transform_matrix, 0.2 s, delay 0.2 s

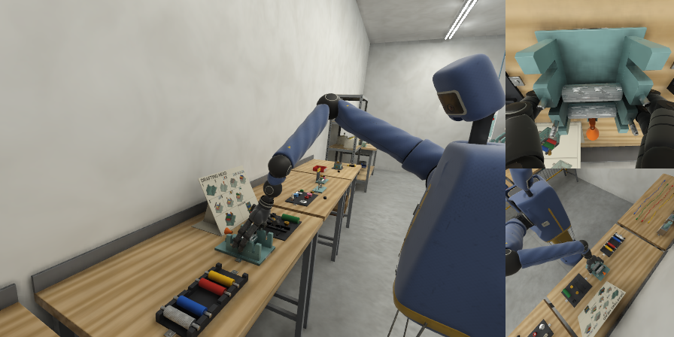R 732 78 915, 34 6 -94, -6 100 4, 137, tips 0 -76 178, 15 82 177, -15 85 177. Base. Camera 124 909 1455, 58 -79 -21, -80 -60 5
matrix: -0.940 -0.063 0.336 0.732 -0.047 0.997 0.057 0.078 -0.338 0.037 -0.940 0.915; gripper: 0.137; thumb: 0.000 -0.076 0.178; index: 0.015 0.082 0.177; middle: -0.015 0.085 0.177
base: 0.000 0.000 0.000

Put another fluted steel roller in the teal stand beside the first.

matrix: -0.940 -0.065 0.335 0.732 -0.048 0.997 0.058 0.079 -0.338 0.039 -0.940 0.927; gripper: 0.150; thumb: 0.000 -0.086 0.178; index: 0.015 0.089 0.177; middle: -0.015 0.089 0.177
